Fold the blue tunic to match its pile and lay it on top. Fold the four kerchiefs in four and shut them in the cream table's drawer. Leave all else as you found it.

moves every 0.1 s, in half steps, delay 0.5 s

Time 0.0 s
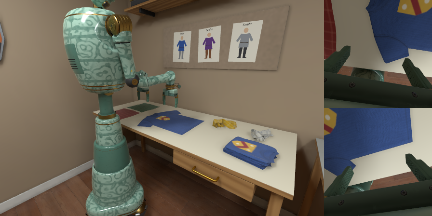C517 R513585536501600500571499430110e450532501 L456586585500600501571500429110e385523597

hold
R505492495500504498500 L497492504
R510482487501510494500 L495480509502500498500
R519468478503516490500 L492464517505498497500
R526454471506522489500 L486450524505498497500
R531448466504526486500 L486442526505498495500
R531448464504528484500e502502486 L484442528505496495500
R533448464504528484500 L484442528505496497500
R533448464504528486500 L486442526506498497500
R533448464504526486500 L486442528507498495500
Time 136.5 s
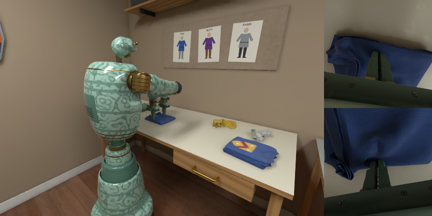C517 R478627573500600499578500438004e521548521 L502627601500600500570500429004e431562611

R493500505 L493502505
R491500507500500500513 L491500507500500500513
R489502507 L491500509
R489502507500500498514 L491502509500500500514
R489502509 L489502509
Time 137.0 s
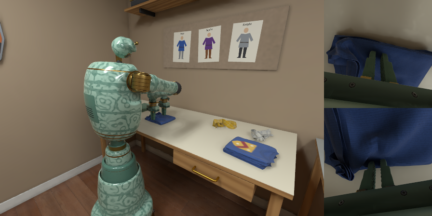C517 R477627574500600500578500438022e520549521 L501627602500600500570500429022e430563611

R486500510500500500515 L488500510500500500514
R486500510 L488500510
R488502510500500500514 L486502510500500500515
R486502510 L488502510
R486500510500500500512 L488500510500500500512
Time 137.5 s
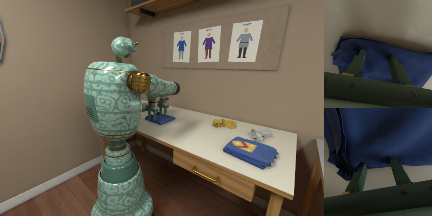C517 R474628576501600500578499438049e517549523 L499628604500600500570500429049e427563612

R489500509 L488502510
R489502509502500500510 L489502509500500500510
R491502509 L489502507
R491500507500500500506 L491502507500500500506
R491500505 L493502507
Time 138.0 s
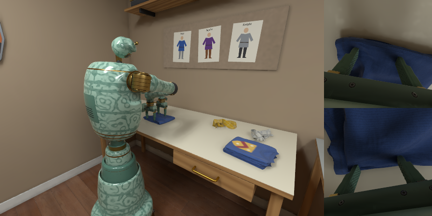C517 R471628579500600499578499438090e514550526 L496628607500600500570500429090e424563614

R493502505 L493500505
L495500503
R498500502
R498502500 L498502500
hold
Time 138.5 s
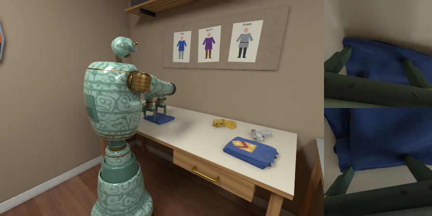C517 R469629581500600500578499438106e511551527 L493629609500600500570500429106e422563616

hold
hold
R500486500 L500486500
R500470498500500500497 L500470500502500500500
R503456494502500500496 L500456500
